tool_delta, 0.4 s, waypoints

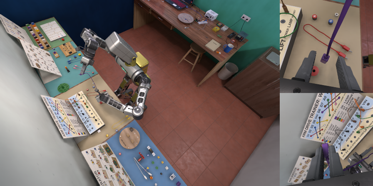R -349 767 555, -42 71 -57, -4 61 79, 11. L -290 1104 547, -43 73 53, 80 3 60, 40. Base. Camera 1245, 7 88 47, 100 -8 0

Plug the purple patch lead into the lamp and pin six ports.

R500500500500500500489 L500500499500500500460 B500500500
